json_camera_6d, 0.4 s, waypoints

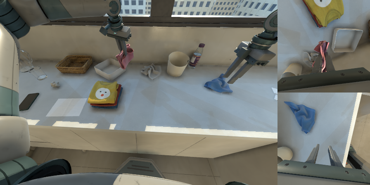R 490 -76 504, 0 67 74, -10 74 -67, 40. L -98 -260 615, 7 40 91, -91 -36 23, 14. Base. Head 6 48. Camera 526, 0 -67 -74
{"right": {"position": [0.490, -0.076, 0.504], "rotation": [0.995, 0.073, -0.063, -0.097, 0.735, -0.671], "gripper": 0.040}, "left": {"position": [-0.098, -0.260, 0.615], "rotation": [-0.416, 0.844, -0.340, -0.907, -0.355, 0.227], "gripper": 0.014}, "base": [0.000, 0.000, 0.000], "head": [0.100, 0.829]}

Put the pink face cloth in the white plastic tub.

{"right": {"position": [0.490, -0.077, 0.504], "rotation": [0.995, 0.073, -0.064, -0.097, 0.735, -0.671], "gripper": 0.040}, "left": {"position": [-0.176, -0.303, 0.647], "rotation": [0.077, 0.896, -0.437, -0.991, 0.115, 0.062], "gripper": 0.011}, "base": [0.000, 0.000, 0.000], "head": [0.100, 0.829]}
